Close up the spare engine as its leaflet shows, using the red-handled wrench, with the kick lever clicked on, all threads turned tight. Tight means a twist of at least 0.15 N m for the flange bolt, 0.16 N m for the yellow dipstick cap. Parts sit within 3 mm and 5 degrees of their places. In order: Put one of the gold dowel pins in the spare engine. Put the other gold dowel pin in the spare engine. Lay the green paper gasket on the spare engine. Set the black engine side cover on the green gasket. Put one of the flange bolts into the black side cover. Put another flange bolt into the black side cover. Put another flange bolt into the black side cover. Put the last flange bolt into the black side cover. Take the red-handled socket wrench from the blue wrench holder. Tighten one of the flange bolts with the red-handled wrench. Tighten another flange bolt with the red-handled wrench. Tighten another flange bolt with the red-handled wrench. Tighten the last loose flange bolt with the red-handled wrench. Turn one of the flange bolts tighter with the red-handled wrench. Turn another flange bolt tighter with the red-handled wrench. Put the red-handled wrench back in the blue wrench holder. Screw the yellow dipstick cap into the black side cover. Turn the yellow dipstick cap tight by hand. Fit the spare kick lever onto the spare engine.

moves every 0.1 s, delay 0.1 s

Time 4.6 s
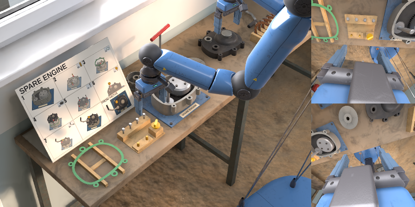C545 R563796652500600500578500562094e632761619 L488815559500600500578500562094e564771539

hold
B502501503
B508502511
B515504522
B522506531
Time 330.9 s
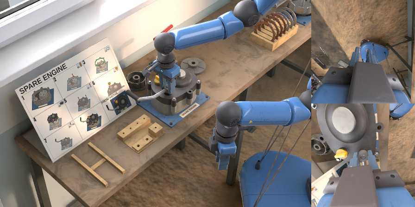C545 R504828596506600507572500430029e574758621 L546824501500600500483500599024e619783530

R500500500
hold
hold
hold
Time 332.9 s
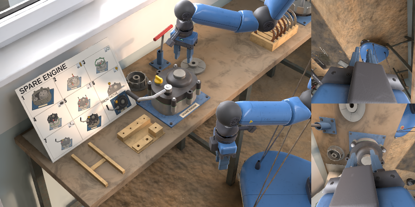C545 R521817631502600505590500457042e597777639 L546824501500600500483500599024e619783530

R527501554499486500500
R528502554498486500500
R527503554498485500500
R526505552499486500500
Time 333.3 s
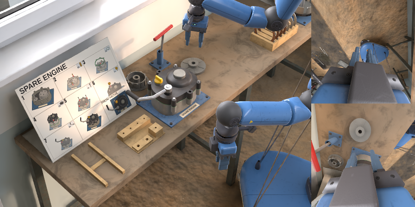C545 R533817655500600502598500478042e609782647 L546824501500600500483500599024e619783530

R525507548499487500500
R519509537500489500500
R512510524500493500500
R506507511500497500500
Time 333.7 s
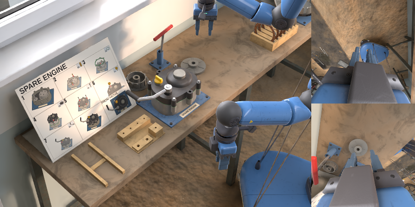C545 R543820676500600500600500498042e616783651 L546824501500600500483500599024e619783530

hold
hold
hold
hold
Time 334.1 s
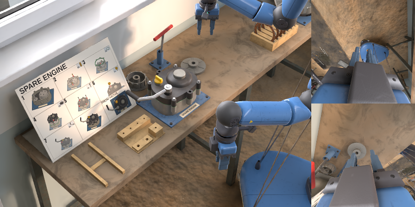C545 R544822678499600500600501501042e617783651 L546824501500600500483500599024e619783530

hold
hold
hold
hold
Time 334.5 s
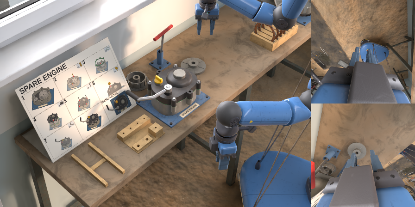C545 R544822678500600500600500501042e617783651 L546824501500600500483500599024e619783530

hold
hold
hold
hold
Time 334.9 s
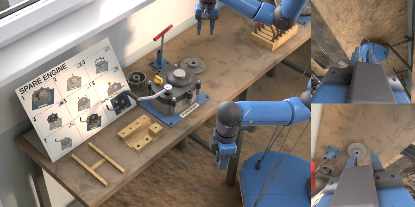C545 R544822678500600500600500501042e617783651 L546824501500600500483500599024e619783530

done
